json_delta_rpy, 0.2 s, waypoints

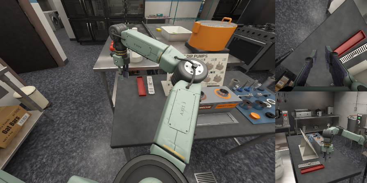R 701 266 976, -1 0 -100, 94 -33 -1, 24. Base. Camera 234 25 1335, 69 22 -69, 30 -95 0

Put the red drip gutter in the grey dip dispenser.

{"arm": {"position": {"x": 55.1, "y": -14.6, "z": -30.6}, "rotation": {"roll": 0.2, "pitch": -0.4, "yaw": -16.0}}, "base": {"forward": 0.0, "left": -0.1, "turn_left": 0.0}}
